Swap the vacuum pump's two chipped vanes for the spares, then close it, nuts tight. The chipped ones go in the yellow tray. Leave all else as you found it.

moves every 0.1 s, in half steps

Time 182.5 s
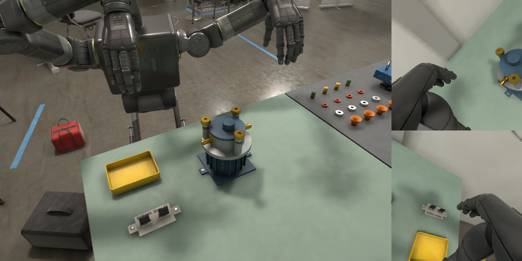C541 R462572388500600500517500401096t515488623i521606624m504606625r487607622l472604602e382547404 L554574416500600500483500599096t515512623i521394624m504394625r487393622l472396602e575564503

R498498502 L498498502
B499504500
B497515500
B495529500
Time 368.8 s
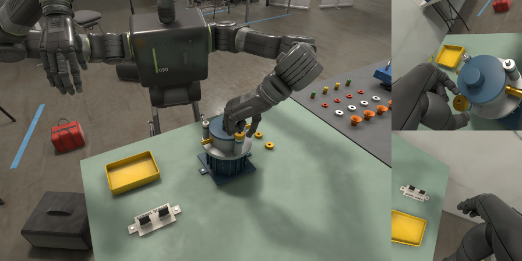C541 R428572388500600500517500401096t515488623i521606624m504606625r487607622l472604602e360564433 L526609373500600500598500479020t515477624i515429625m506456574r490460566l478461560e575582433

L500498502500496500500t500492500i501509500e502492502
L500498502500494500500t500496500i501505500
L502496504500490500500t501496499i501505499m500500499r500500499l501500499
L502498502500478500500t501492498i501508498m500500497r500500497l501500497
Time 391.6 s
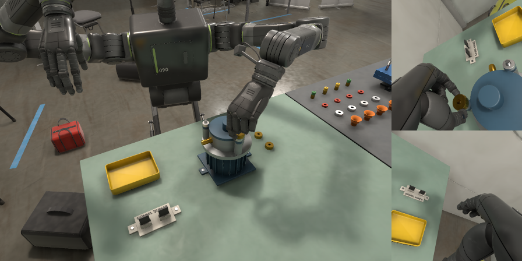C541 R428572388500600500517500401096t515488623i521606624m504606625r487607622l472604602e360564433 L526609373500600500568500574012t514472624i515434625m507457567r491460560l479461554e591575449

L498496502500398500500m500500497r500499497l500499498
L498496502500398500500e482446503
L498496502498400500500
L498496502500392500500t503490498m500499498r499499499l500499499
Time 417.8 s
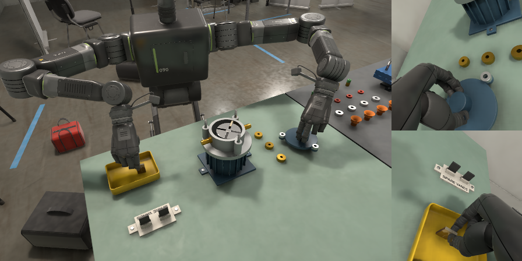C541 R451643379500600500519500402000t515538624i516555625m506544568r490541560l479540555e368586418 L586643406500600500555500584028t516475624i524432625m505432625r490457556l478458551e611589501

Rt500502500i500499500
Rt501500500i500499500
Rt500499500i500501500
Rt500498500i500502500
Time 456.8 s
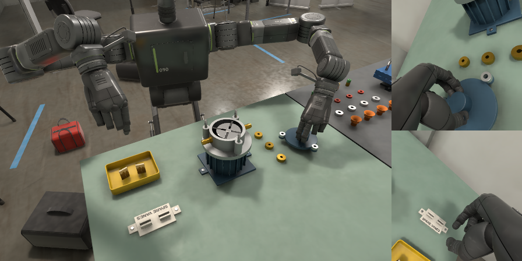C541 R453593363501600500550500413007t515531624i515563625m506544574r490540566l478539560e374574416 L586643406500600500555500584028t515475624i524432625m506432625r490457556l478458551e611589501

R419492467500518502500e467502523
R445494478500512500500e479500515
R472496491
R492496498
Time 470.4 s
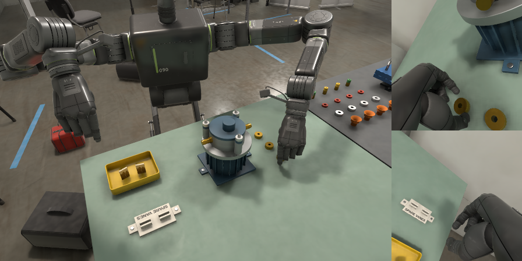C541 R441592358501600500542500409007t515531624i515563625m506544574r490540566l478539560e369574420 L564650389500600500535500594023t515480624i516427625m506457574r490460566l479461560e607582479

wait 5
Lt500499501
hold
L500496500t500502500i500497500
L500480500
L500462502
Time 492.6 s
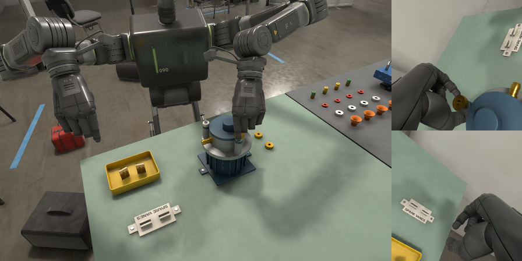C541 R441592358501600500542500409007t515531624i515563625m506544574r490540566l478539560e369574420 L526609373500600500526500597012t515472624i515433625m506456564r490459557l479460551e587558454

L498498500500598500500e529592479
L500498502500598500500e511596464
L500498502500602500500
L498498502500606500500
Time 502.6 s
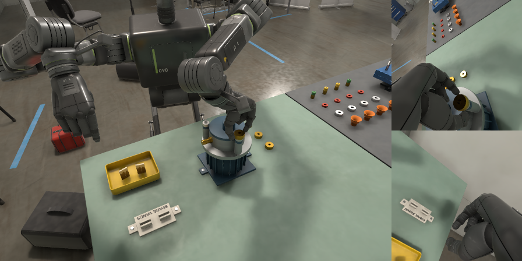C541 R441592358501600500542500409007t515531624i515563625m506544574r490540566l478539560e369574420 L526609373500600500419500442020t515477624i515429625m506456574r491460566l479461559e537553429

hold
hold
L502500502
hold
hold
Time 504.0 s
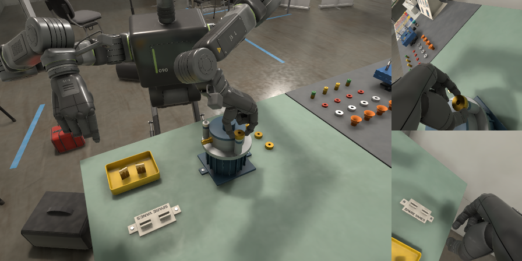C541 R441592358501600500542500409007t515531624i515563625m506544574r490540566l478539560e369574420 L526609373500600500400500492012t516472624i516434625m506456571r491460563l479461557e544546435

L502498504500618500500m500500497r500500497
L502498502500620502500m500500497l500500498
L502498502500618500500m500500497r499500497l500500498e600506550
L502498504500616500500
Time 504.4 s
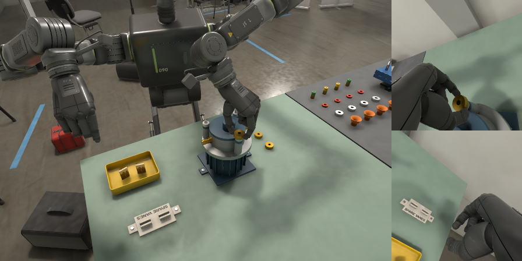C541 R441592358501600500542500409007t515531624i515563625m506544574r490540566l478539560e369574420 L526609373500600500420500560012t517473624i515434625m506456568r491460561l479460554e564545444

L502498504500616502500t498489497m500500497r500499497l500499498e600534550
L502498502500616502500
L504498502500610502500
L504498502498602502500m500499498r500499499l500499499e565556527
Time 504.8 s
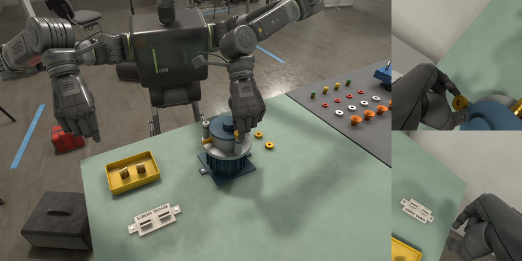C541 R441592358501600500542500409007t515531624i515563625m506544574r490540566l478539560e369574420 L526609373501600500495500600012t516472624i515434625m506456564r491460557l479459552e582553452

L504498502500598502500
L502498500500596502500e540576498
L502498500500594502500r499499499e529602473
L504498500500596502500
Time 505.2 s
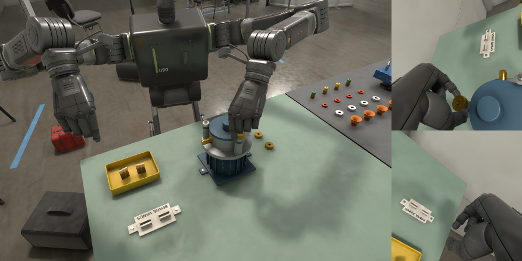C541 R441592358501600500542500409007t515531624i515563625m506544574r490540566l478539560e369574420 L526609374501600499558500582013t516473624i515434625m506455563r490459557l478458551e590567453

L504498500502600502500
L502498500502608500500
L502500500502614500500
L500500500502618500500
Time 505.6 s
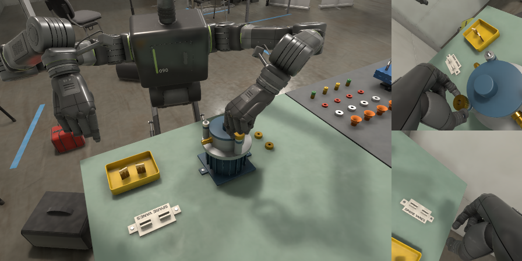C541 R441592358501600500542500409007t515531624i515563625m506544574r490540566l478539560e369574420 L526609373501600499597499524013t516472624i515434626m506455563r490458556l478458551e585578443

L500500502502616502500e405508418
L500498502502582502500
L500498504502540500500
L500498504502510500500
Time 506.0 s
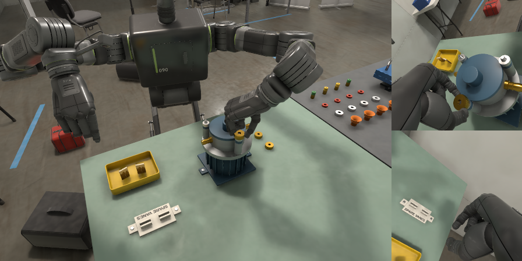C541 R441592358501600500542500409007t515531624i515563625m506544574r490540566l478539560e369574420 L526609373500600498595500468012t516472624i515434626m506455563r490458556l478458551e573579433

hold
hold
hold
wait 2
Lt498490497i502511497r500499499
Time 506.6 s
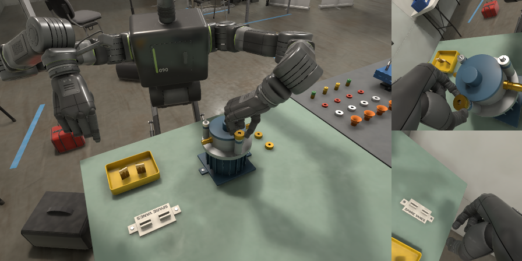C541 R441592358501600500542500409007t515531624i515563625m506544574r490540566l478539560e369574420 L526609373500600499595500467013t516472624i515434626m506455563r490458556l478458551e572579432

hold
hold
L500498502500492500500t499491498i502509498
L500498502500478500500t500496499i501504499
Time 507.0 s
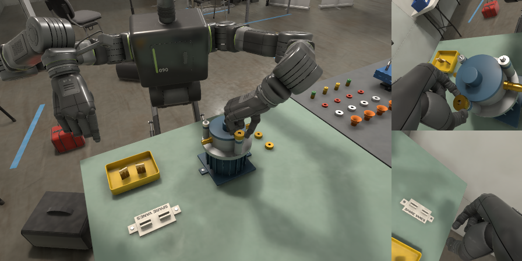C541 R441592358501600500542500409007t515531624i515563625m506544574r490540566l478539560e369574420 L526609373500600500595500469013t515473624i516434625m506455563r490457556l478458551e573579432

L500498502500444500500t501500500i499500500
L500498502500408500500t500501500i499499500e572494557
L502498504500386500500t500501500i499498500
L502496506500384502500t501501500i500497500
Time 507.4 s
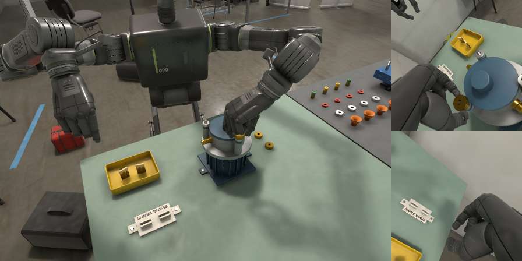C541 R441592358501600500542500409007t515531624i515563625m506544574r490540566l478539560e369574420 L526610373501600500598499521016t514475624i515432626m506455563r490457556l478458551e584578442

L500496504498390502500t500503500i500496500e546460562
L500496502498396502500t500502500
L498498502498400502500m500501504r500501502l500501501e507440534
L498498502500402502500t500501500m500502507r500502506l500501503
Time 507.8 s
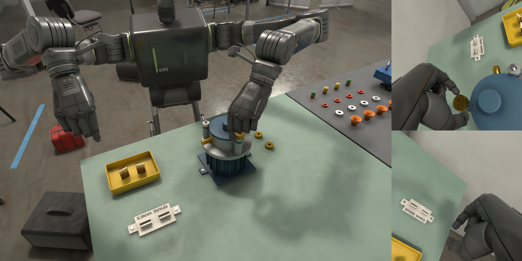C541 R441592358501600500542500409007t515531624i515563625m506544574r490540566l478539560e369574420 L526610373500600500559500581020t515477624i515429626m506456564r490458556l478459551e591569452

L498496502500400500500m500502507r500501505l500501503
L500498502500396500500m500500506r500501503l501502506e462444489
L500498502500394500500m500499504r500500502
L500498500500386500500m500500502r500500502l500500503e427442463
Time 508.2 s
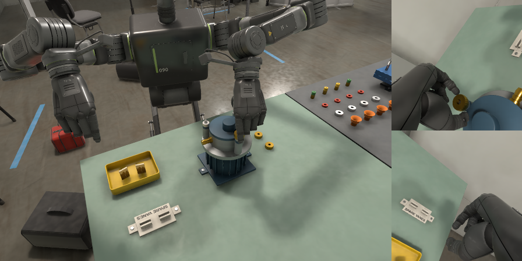C541 R441592358501600500542500409007t515531624i515563625m506544574r490540566l478539560e369574420 L526610374500600500494500600020t515477624i515428626m506457572r490460562l479461557e585558451

L500496500500382500500m500500502r500500502l500500502
L500496502500382498500r500500502
L500496504500380498500r500500502e396470446
L500498502502382500500r500500502e390476448
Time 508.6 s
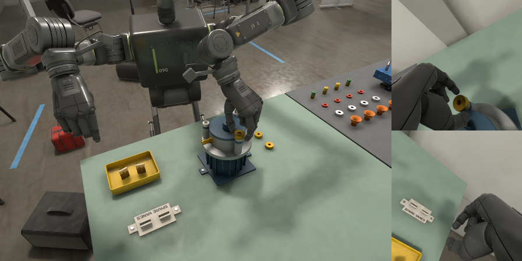C541 R441592358501600500542500409007t515531624i515563625m506544574r490540566l478539560e369574420 L526610373500600499425500566020t515477624i515428626m506457574r490459564l478461559e567550442

L500496502502380500500
L500498504502380500500
L500500504502382500500e416532451
L500500504502384500500e420532459
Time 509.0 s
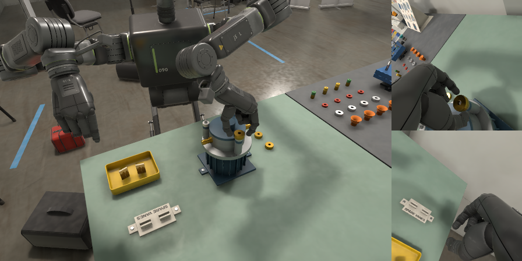C541 R440592358501600500542500409007t515531624i515563625m506544574r490540566l478539560e369574420 L526609373500600499400500490020t515477624i515428626m506457574r490459566l478461559e549551433

L500500504502392500500e413518471
L500498504500426500500e435506485
hold
hold
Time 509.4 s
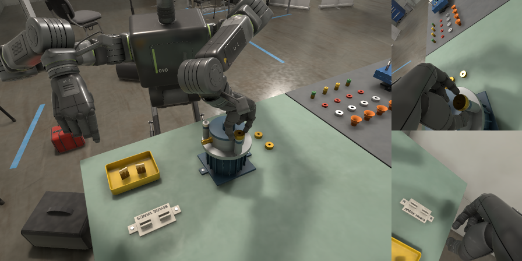C541 R440592358501600500542500409007t515531624i515563625m506544574r490540566l478539560e369574420 L526609373500600500419500441020t515477624i515428626m506457574r490459566l478461559e537553429

hold
L502498502500500500500
hold
hold
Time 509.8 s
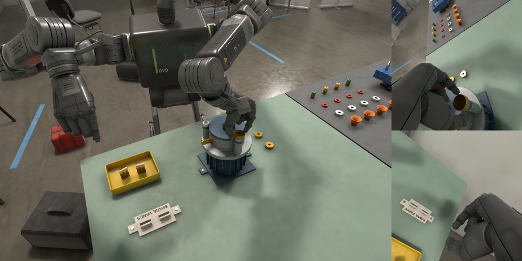C541 R441592358501600500542500409007t515531624i515563625m506544574r490540566l478539560e369574420 L526609373500600500419500441020t515477624i515428626m506457574r490459566l478461559e537553429

L502498502500504500500t500496500i500506500
L502500502500506500500t500490500i500511500
L502498502500510500500t500498500i500503499
L500498504500518500500t501495499i501506498m500499499r500500499l501500499
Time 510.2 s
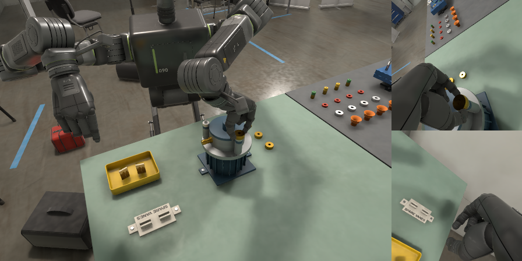C541 R441592358501600500542500409007t515531624i515563625m506544574r490540566l478539560e369574420 L526609373500600500417500444013t515473625i515432626m507457574r490459566l478461559e537553429

L500498504500552500500t501491498i502510497m500500497r500500497l501500497
L502498502498590500500t501491497i502511497e541454536
L502498502498614502500t500490497i502512497m500500497r500500497l501500497
L502498502500618500500t500491498m500500497r500500497e582472543
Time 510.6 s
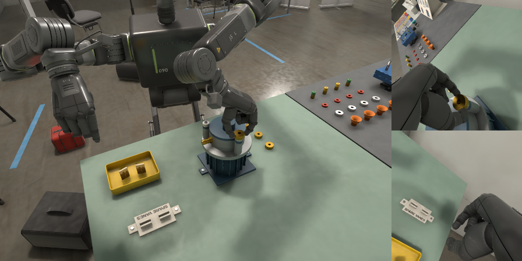C541 R441592358501600500542500409007t515531624i515563625m506544574r490540566l478539560e369574420 L526610373500600500402500483012t515472624i515433625m507457571r490460563l479461557e545546435

L502498502500618500500m500500497l500500498
L502498500500618500500m500500497r500500497l500500498
L500498502500616500500
L500498502500618500500t502489497m500500497r500499497l500499498e600518550
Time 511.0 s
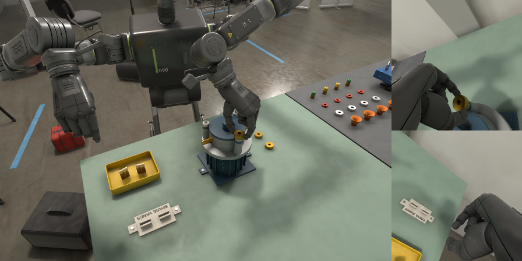C541 R441592358501600500542500409007t515531624i515563625m506544574r490540566l478539560e369574420 L526610373500600500426500567012t514472624i515434625m507456567r490460559l479461554e564545444

L500498502500618502500
L500498502500616502500m500500497l500499498
L500498502500610500500e581554537
L500498502498604500500m500499498r499499499l500499499
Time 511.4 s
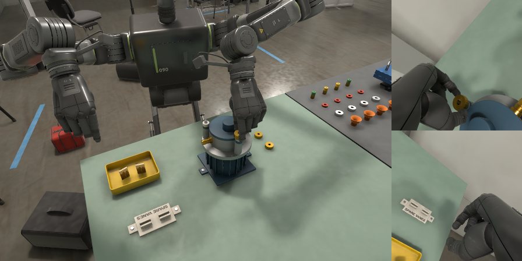C541 R441592358501600500542500409007t515531624i515563625m506544574r490540566l478539560e369574420 L526610373500600501495499600012t515472624i515434625m507456564r490459557l479460552e582553452

L498498502498598500500
L498498502500596502500e540576498
L498498502500596500500m500499500r500499499l500499500e527596475
L500498502500600500500
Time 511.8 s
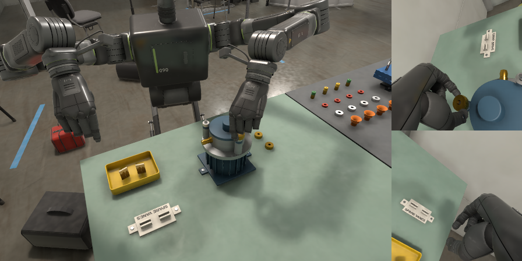C541 R441592358501600500542500409007t515531624i515563625m506544574r490540566l478539560e369574420 L526610373500600500557500582013t515472624i515434625m507455563r490458556l478459551e590567452

L500498502500602500500
L498498502500608500500
L498498504500614500500
L498498502500618500500e421520423
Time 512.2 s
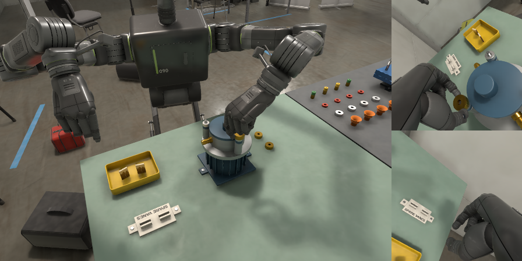C541 R441592358501600500542500409007t515531624i515563625m506544574r490540566l478539560e369574420 L526610373500600500597500524013t516472624i516434625m507455563r490457556l478458551e585578442

L498498502500618500500
L498498504500582500500
L500498504500538500500
Li501509498
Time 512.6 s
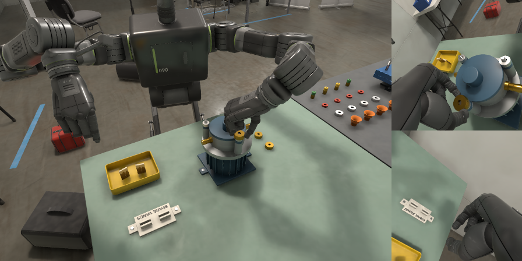C541 R441592357501600500542500409007t515531624i515563625m506544574r490540566l478539560e369574420 L526610373499600500595501468013t516473624i516435625m507455563r490457556l478458551e572580432

hold
L500498504
L500498504500498498500t500493499i501506499
L500498504500492498500t500499500i500501500
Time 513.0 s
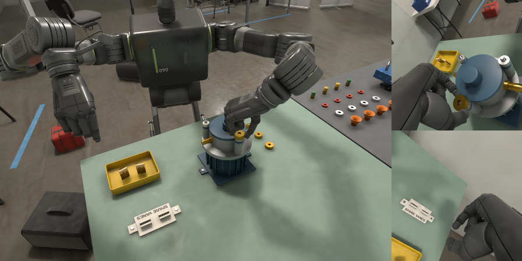C541 R441592358501600500542500409007t515531624i515563625m506544574r490540566l478539560e369574420 L526610373499600500595500468014t516473624i515434625m507455563r490457556l478458551e572580432

L500498502500470498500t500501500i500499500
L500498502498432500500t500501500i500498500e558496542
L502498502498400500500t501501500i500497500
L504498504498384502500t501502500i500497500e579480575
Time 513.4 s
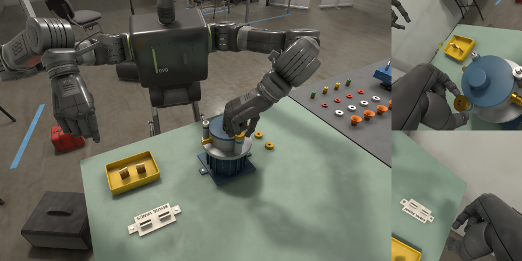C541 R441592358501600500542500409007t515531624i515563625m506544574r490540566l478539560e369574420 L526610373501600500600499507017t515475624i515432625m507455563r490457556l478458551e582579439

L502498504500384502500
L500496502498390502500m500501503r500501502l500501502e540452560
L498498502498396502500t500501500i500499500m500502507r500501504
L498496502498402502500t499501500i500499500m500502507r500503505l501502505
